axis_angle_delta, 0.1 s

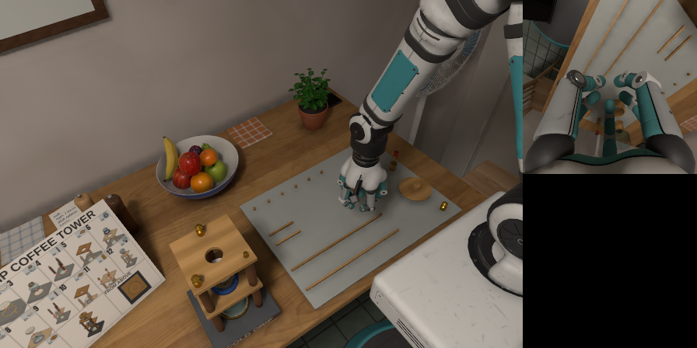R 397 15 203, 0 1 -100, 95 -31 0, 32, tips 0 -24 147, 23 -7 147, 14 19 147, -14 19 147, -23 -8 147. Base. Camera -6 464 949, 62 -29 -73, -51 -85 -10

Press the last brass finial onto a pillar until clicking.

position: -1.2 -5.1 -2.0; rotation: -0.99 -0.07 -0.07 0.5; gripper: 3.2; thumb: 0.0 0.1 0.0; index: 0.0 0.0 0.0; middle: 0.0 0.0 0.0; ring: 0.1 -0.1 0.0; little: 0.0 0.0 0.0
base: 0.0 0.0 0.0
